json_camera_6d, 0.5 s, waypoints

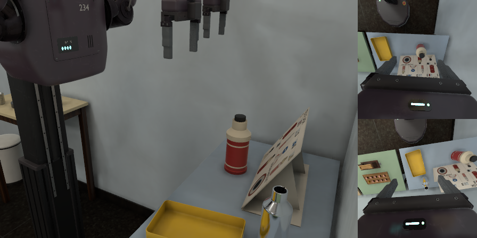R 7 -174 758, -1 92 38, 54 -32 78, 110. L 127 -310 1080, -1 92 38, 54 -32 78, 110. Base. Camera 682, 1 -92 -38
{"right": {"position": [0.007, -0.174, 0.758], "rotation": [-0.844, -0.214, 0.491, 0.536, -0.317, 0.783], "gripper": 0.110}, "left": {"position": [0.127, -0.310, 1.080], "rotation": [-0.844, -0.215, 0.491, 0.536, -0.317, 0.782], "gripper": 0.110}, "base": [0.000, 0.000, 0.000]}

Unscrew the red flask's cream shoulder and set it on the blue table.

{"right": {"position": [0.007, -0.174, 0.759], "rotation": [-0.844, -0.213, 0.491, 0.536, -0.317, 0.783], "gripper": 0.110}, "left": {"position": [0.127, -0.310, 1.081], "rotation": [-0.844, -0.214, 0.492, 0.536, -0.318, 0.782], "gripper": 0.110}, "base": [0.026, 0.044, 0.307]}
